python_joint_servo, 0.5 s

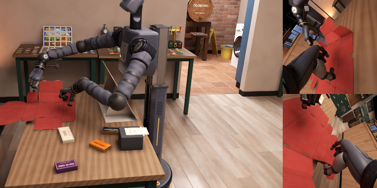R joints 65 43 -74 75 96 -47 -60, 644 -196 94, 28 -3 -96, 25 97 4, 39, tips 15 11 117, 15 85 120, 6 44 71, -10 40 62, -22 40 56. L joints 41 32 -70 111 27 -46 8, 477 -19 56, 34 -9 -94, -39 89 -23, 26, tips 16 -18 110, 16 -75 109, 6 -44 73, -10 -40 65, -21 -39 58. Torso joints 682. Base. Camera 678 1772 790, -34 -87 -35, -94 35 5
right.servo_j([1.134, 0.748, -1.292, 1.313, 1.675, -0.825, -1.053])
right.gripper.move(0.039)
right.move_thumb(0.015, 0.011, 0.117)
right.move_index(0.015, 0.085, 0.120)
right.move_middle(0.006, 0.044, 0.071)
right.move_ring(-0.010, 0.040, 0.062)
right.move_little(-0.022, 0.040, 0.056)
left.servo_j([0.708, 0.561, -1.228, 1.942, 0.472, -0.808, 0.139])
left.gripper.move(0.026)
left.move_thumb(0.016, -0.018, 0.110)
left.move_index(0.016, -0.075, 0.109)
left.move_middle(0.006, -0.044, 0.073)
left.move_ring(-0.010, -0.040, 0.065)
left.move_little(-0.021, -0.039, 0.058)
torso.move(0.682)
base.move(0.000, 0.000, 0.000)

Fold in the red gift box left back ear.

right.servo_j([1.114, 0.746, -1.350, 1.457, 1.572, -0.828, -0.713])
right.gripper.move(0.047)
right.move_thumb(0.015, 0.005, 0.123)
right.move_index(0.015, 0.089, 0.124)
right.move_middle(0.006, 0.044, 0.074)
right.move_ring(-0.010, 0.040, 0.066)
right.move_little(-0.022, 0.039, 0.059)
left.servo_j([0.938, 0.761, -1.398, 1.779, 0.891, -0.379, -0.137])
left.gripper.move(0.029)
left.move_thumb(0.016, -0.016, 0.106)
left.move_index(0.016, -0.078, 0.107)
left.move_middle(0.006, -0.044, 0.074)
left.move_ring(-0.010, -0.041, 0.066)
left.move_little(-0.021, -0.039, 0.060)
